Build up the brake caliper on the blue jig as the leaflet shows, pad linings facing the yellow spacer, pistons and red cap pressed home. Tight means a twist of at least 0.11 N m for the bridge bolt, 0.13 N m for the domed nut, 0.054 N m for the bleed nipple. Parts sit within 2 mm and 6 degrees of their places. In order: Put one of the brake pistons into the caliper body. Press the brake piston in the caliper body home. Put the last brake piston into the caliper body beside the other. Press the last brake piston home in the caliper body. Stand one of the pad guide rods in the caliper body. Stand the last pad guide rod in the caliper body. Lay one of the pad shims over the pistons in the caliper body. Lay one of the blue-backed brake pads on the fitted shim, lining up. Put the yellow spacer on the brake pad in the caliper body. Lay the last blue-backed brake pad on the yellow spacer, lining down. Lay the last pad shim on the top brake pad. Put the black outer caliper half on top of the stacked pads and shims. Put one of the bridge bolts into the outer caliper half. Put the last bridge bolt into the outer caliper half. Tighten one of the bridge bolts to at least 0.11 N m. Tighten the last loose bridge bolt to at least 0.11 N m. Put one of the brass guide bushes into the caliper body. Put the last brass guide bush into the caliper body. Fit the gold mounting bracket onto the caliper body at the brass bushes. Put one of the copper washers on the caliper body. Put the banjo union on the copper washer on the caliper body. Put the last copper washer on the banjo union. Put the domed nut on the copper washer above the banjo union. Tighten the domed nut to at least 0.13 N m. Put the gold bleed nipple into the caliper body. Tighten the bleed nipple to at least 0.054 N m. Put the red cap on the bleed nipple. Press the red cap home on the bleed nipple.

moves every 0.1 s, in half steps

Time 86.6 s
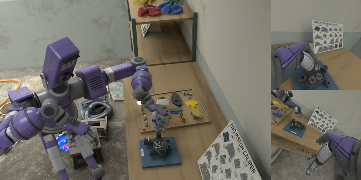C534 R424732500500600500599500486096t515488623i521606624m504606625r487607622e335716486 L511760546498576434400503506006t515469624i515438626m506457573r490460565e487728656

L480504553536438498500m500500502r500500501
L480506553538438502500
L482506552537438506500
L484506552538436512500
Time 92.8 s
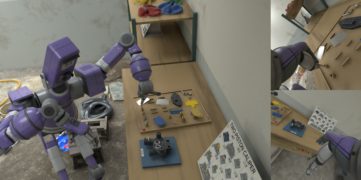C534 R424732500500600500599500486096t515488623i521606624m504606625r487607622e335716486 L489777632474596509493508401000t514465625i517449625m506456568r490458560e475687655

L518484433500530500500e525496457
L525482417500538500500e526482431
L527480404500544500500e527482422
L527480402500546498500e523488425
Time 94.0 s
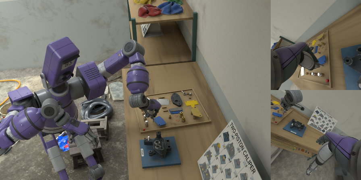C534 R424732500500600500599500486096t515488623i521606624m504606625r487607622e335716486 L505765577492596526418508444000t516463625i516447626m506456566r490458559e483682616

L527478406500544498500e508514461
L526478408498544498500e510520469
L525482417498540498500e507516473
L522490429498534498500e507518475
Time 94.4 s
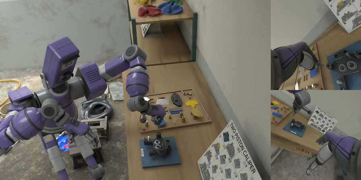C534 R424732500500600500599500486096t515488623i521606624m504606625r487607622e335716486 L511761559501596527404509472000t516463625i516447626m506455566r490458558e485686608

L516512448498524498500e512526481
L510538465498518500500e516534482
L506550485e517536488
L502546496t501493498i501505498e517536494
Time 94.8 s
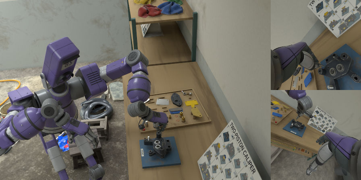C534 R424732500500600500599500486096t515488623i521606624m504606625r487607622e335716486 L513766550504596526402509485000t516463625i516447626m506455566r490458558e488692604

L500534500t500494498m500501501r500500501e514528498
L500516500t500493498
L500508502m500501502r500500502
hold
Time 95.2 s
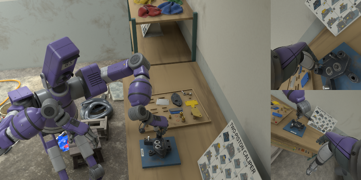C534 R424732500500600500599500486096t515488623i521606624m504606625r487607622e335716486 L513771550505597526402509485000t515462625i516446626m506456567r490458559e489696603

L500502500
hold
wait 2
L500502500
L500504498
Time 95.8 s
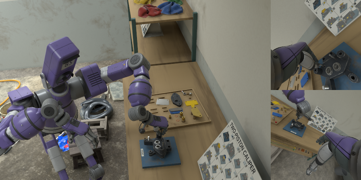C534 R424732500500600500599500486096t515488623i521606624m504606625r487607622e335716486 L513771550505597526402509485000t515462625i516446626m506456568r490458560e489696603

L500504498502500502500
L500504498
L500504498
L500506500
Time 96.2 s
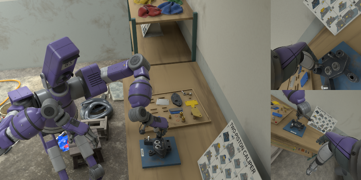C534 R424732500500600500599500486096t515488623i521606624m504606625r487607622e335716486 L513772550504596527401508485000t515462625i516446626m506456568r490458560e489696602

L500508500
L500508500
L500504500
hold
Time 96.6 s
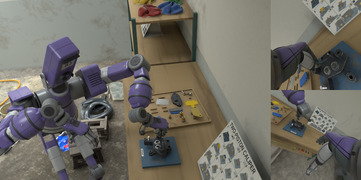C534 R424732500500600500599500486096t515488623i521606624m504606625r487607622e335716486 L513774550504596527401508485000t515462625i516446626m506456568r490458560e490697602

hold
L500508500
L500516500
L500520500
